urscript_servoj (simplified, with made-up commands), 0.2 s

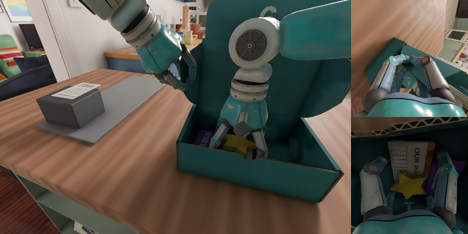R joints 78 14 -82 70 79 -80 30, 458 -4 860, -1 -5 -100, 75 67 -4, 115, tips 0 -58 125, 71 0 124, 0 70 124, -58 0 124. L joints 111 51 -126 122 28 -31 -31, 487 128 987, 55 -36 -75, 83 31 46, 2, tips 0 7 123, 7 0 122, 0 -8 124, -7 0 122. Torso joints 489. Base. Head 20 31. Camera 161 31 1105, 80 29 -52, 34 -94 0
right: servoj([1.3542, 0.2397, -1.4375, 1.2234, 1.3864, -1.3893, 0.5300])
right: rq_move(23)
right: set_thumb([0.000, -0.058, 0.125])
right: set_index([0.071, 0.000, 0.124])
right: set_middle([0.000, 0.070, 0.124])
right: set_ring([-0.058, 0.000, 0.124])
left: servoj([1.9431, 0.8937, -2.2043, 2.1221, 0.4853, -0.5349, -0.5450])
left: rq_move(252)
left: set_thumb([0.000, 0.007, 0.123])
left: set_index([0.007, 0.000, 0.122])
left: set_middle([0.000, -0.008, 0.124])
left: set_ring([-0.007, 0.000, 0.122])
set_torso([0.489])
set_base([0.000, 0.000, 0.0000])
set_head([0.3509, 0.5482])

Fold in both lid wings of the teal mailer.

right: servoj([1.3541, 0.2403, -1.4373, 1.2243, 1.3864, -1.3890, 0.5303])
right: rq_move(0)
right: set_thumb([0.000, -0.071, 0.124])
right: set_index([0.072, 0.000, 0.123])
right: set_middle([0.000, 0.072, 0.123])
right: set_ring([-0.072, 0.000, 0.124])
left: servoj([1.9378, 0.9002, -2.1995, 2.1238, 0.4786, -0.5332, -0.5417])
left: rq_move(255)
left: set_thumb([0.000, -0.013, 0.109])
left: set_index([-0.030, -0.003, 0.081])
left: set_middle([-0.001, 0.022, 0.102])
left: set_ring([0.030, -0.002, 0.075])
set_base([0.000, 0.000, -0.0001])
